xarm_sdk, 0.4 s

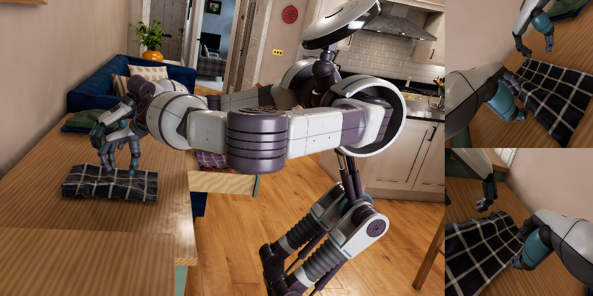R 820 -161 939, 1 1 -100, 88 48 1, 54, tips 22 21 153, 30 95 154, 6 96 154. L 760 16 940, -1 0 -100, -89 46 1, 55, tips 22 -20 154, 30 -95 154, 6 -96 154. Base. Camera 659 1045 1436, -20 -91 -35, -98 16 15
right.set_servo_cartesian([820.3, -160.7, 939.5, 179.5, -0.1, 118.5])
right.set_gripper_position(385)
right.move_thumb(21.6, 21.1, 153.1)
right.move_index(30.0, 95.2, 154.4)
right.move_middle(5.7, 95.6, 154.1)
left.set_servo_cartesian([760.3, 16.2, 940.1, 179.6, -0.2, -117.4])
left.set_gripper_position(390)
left.move_thumb(21.7, -20.3, 153.6)
left.move_index(29.7, -95.2, 154.4)
left.move_middle(6.1, -95.6, 154.4)
base.move(0.0, 0.0, 0.0)

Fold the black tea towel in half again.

right.set_servo_cartesian([856.3, -174.7, 940.1, 179.2, 0.2, 134.3])
right.set_gripper_position(348)
right.move_thumb(21.1, 21.9, 153.2)
right.move_index(29.9, 94.4, 154.9)
right.move_middle(5.7, 94.7, 154.6)
left.set_servo_cartesian([738.8, -21.7, 939.9, 179.4, -0.3, -133.0])
left.set_gripper_position(345)
left.move_thumb(21.7, -22.1, 153.7)
left.move_index(29.7, -94.4, 154.9)
left.move_middle(6.1, -94.1, 154.9)
base.move(0.0, -0.1, 0.0)
